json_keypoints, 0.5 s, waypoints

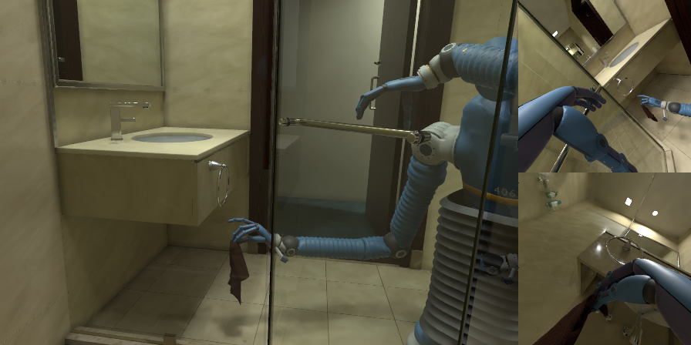R 639 -720 407, 91 -35 -24, 22 -8 97, 1, tips 13 31 144, 24 45 143, 6 48 144, -14 122 141. L 457 -225 908, 10 -30 -95, -53 79 -31, 116, tips 15 27 139, 23 -111 142, 6 -111 142, -10 -112 137. Camera 1354 408 976, -57 -79 -21, -81 58 2
{"right": {"points": [530.1, -677.9, 435.7, 636.5, -718.9, 396.8, 641.2, -720.6, 417.1], "thumb": [12.9, 30.5, 143.8], "index": [23.6, 45.1, 143.1], "middle": [5.6, 47.7, 144.0], "ring": [-14.4, 122.5, 141.1]}, "left": {"points": [444.4, -188.6, 1021.7, 420.8, -170.7, 886.9, 493.0, -278.3, 928.8], "thumb": [15.2, 26.8, 138.8], "index": [23.0, -110.9, 142.2], "middle": [6.0, -110.9, 142.1], "ring": [-10.5, -111.6, 137.4]}}

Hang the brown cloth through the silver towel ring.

{"right": {"points": [529.7, -678.0, 435.2, 636.1, -719.0, 396.6, 640.6, -720.7, 416.1], "thumb": [16.4, 52.5, 141.8], "index": [19.8, 32.8, 137.2], "middle": [5.5, 38.9, 138.9], "ring": [-16.3, 140.3, 132.2]}, "left": {"points": [378.5, -238.9, 906.4, 359.3, -239.7, 769.8, 392.6, -355.2, 833.6]}}
